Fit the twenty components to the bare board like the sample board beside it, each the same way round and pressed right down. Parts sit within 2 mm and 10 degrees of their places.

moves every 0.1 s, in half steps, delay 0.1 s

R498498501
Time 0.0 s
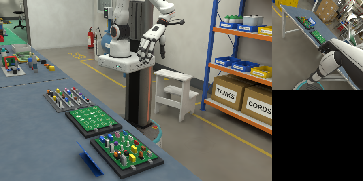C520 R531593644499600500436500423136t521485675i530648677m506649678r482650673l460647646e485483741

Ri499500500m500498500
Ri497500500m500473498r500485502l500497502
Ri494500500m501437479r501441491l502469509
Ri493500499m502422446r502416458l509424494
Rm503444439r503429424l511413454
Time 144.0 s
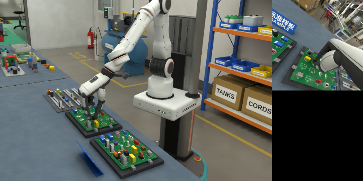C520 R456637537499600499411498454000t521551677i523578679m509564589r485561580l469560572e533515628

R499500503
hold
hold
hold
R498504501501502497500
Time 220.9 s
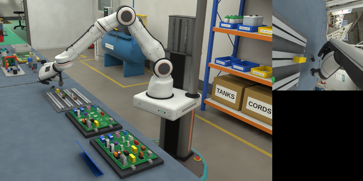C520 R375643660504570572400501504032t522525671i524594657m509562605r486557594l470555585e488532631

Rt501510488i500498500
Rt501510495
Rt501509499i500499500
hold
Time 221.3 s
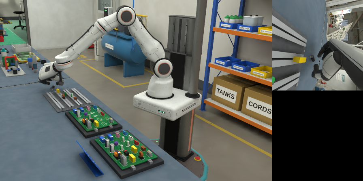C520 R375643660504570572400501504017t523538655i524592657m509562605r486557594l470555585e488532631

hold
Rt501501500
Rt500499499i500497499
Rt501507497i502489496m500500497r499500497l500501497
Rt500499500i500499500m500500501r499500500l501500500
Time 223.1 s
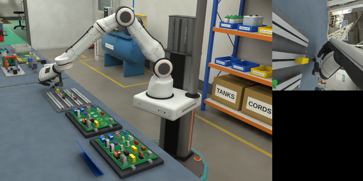C520 R375646660504570572400501504012t524542655i525591657m509562605r486557594l470555585e486534631

R503512501
R502508499
R502506499
hold
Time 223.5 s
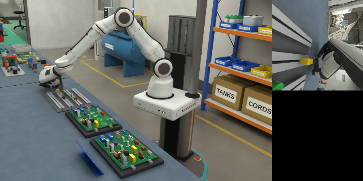C520 R375649660504570572400501504012t524542655i525591657m509562605r486557594l470555585e485535631

hold
R503498501
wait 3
Rt500505500i500495500
hold
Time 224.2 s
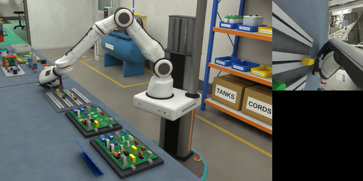C520 R375650660504570572400501504012t524543655i525590657m509562605r486557594l470555585e485535631

Rt500505500i500495500
Ri501495500
Rt500502500i501495500
Rt500502500i501495500
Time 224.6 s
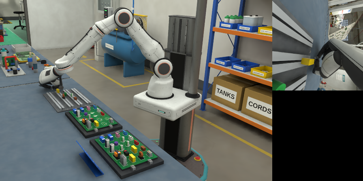C520 R375650660504570572400501504004t524548655i525585657m509561605r486557594l470555585e485535631

Rt500499499i500498499
Rt500502498i500497498m500500498r500500497l500500498
Rt501506497i501494496m500500495r500500496l500500496
Rt501504498i501496498r500500496l501500496
Rt500503499i500497499m500500495r500500496l501501496
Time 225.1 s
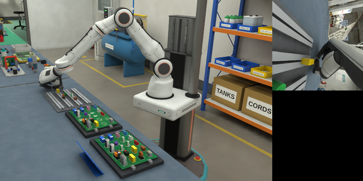C520 R375650660504570572400501504002t524548654i526582656m509562602r486557591l470555582e485535631

Rm500500496r500500496l501501496
Rm500500496r500500496
Rm500500496r500501496l500501497
hold
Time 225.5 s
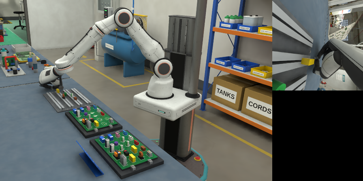C520 R375650660504570572400501504003t524548654i526583657m509562596r486557586l470556578e485535631

Rm500501497r499501498l500501498
R502494499r499502498
R502490499
R502486499
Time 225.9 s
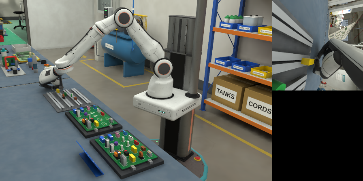C520 R375649660504570572400501504003t524548654i526583657m509563593r486559583l470558575e485534631

R503484501
R501482502
R501484502
hold
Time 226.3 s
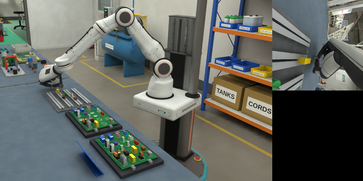C520 R375646660503570572400501504003t524548654i526583657m509563593r486559583l470558575e487533631

hold
hold
R503494498498500501500
R505488497496500500500
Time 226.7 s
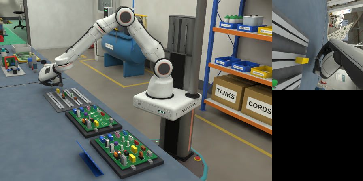C520 R375645660503570571400501504003t524548654i526583657m509563593r486559583l470558575e487533631

R508484498489500501500
R511482496482498501500
R517484493475498500500
R520490491469498502500t501504498i501496498m500501498r500501498l500501499
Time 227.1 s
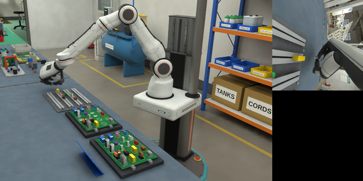C520 R377643658503578562400501503003t524548654i526583657m509563593r486559583l470558575e492529634

R520494491467496503500t501505498i501495498l500501498
R520494491464496502500t501506498m500501497r500501497l500501498
R522494490464498502500i501494497r499501498
R520494491464498502500t501507498i501493497
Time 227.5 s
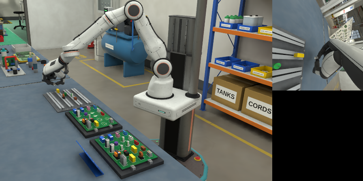C520 R381643655500591541400500500003t525549654i526582656m509564590r486560580l469559573e500524638

R518496492469498502500l500500499
R518498495472498500500t501508497r500501499
R515496494475498500500
R513498495478498501500
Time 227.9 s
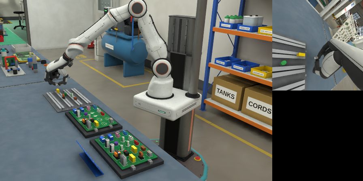C520 R384643652499598521400499499003t525549654i526582656m509564590r486561579l468559572e505522641

R511498496479498500500
R510498494481498499500
R510498494481500499500
R513500495481500499500
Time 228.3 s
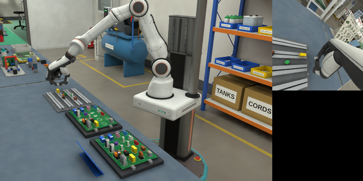C520 R386643651499600507400499498003t525549654i526582656m509564590r486561579l468559572e506521644

R513500495479498500500
R512498493479498500500t501505498i501495498m500500499
R514498492475498500500t500506498i501494498
R517498490468496500500i501493497
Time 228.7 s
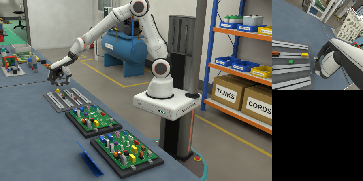C520 R389643648499600492400499497003t525549654i526582657m509564589r486561579l468559572e507521646

R517500490464496502500i501494498
R517500490463498500500t501507497i501494497
R520502491465498499500t501508497i501493497
R520502491465496499500
